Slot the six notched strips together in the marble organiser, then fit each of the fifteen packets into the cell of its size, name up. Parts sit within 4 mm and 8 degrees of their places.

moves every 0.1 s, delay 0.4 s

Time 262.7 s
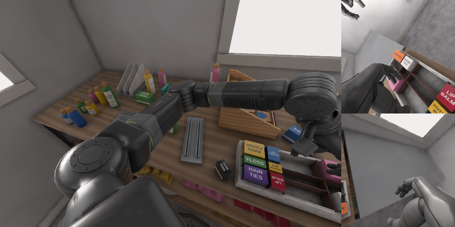C544 R638552235500600501595500532056t515511624i524582625m506582625r490540566l479539559e606546161 L581591291512598514423501564060t515491625i524416625m506416626r490460566l479462558e499567342 E552540

L439504507497518505500
L440508506497518506500
L443512506497518506500
L453517505498516505500
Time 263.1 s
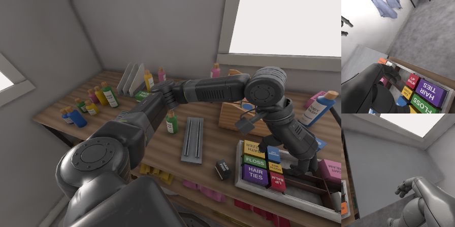C544 R638552235500600501595500532056t515511624i524582625m506582625r490540566l479539559e606546161 L559590293510599507439500580060t515491625i524416625m506416626r490460566l478461559e483569349 E552540

L466520503498513504500
L480519502499509504500e485504500
L490516500499507503500
L496509500
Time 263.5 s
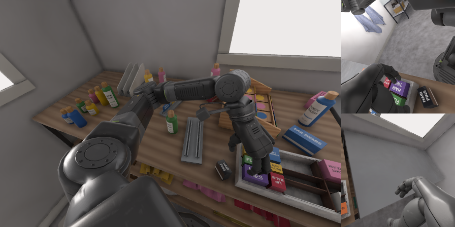C544 R638552235500600501595500532056t515511624i524582625m506582625r490540566l479539559e606546161 L537594295504600502459500591060t515491625i524416625m506416626r490460566l478461560e466571352 E552540

hold
hold
L499499500
hold
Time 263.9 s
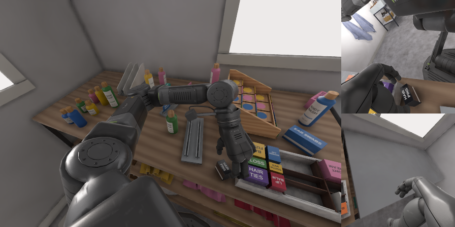C544 R638552235500600500595500532056t515511624i524582625m506582625r490540566l479539559e606546161 L530601296501600500471500596060t515491625i524416625m506416626r490460566l478461560e459572352 E552540

hold
hold
L500500499
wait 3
L499505500
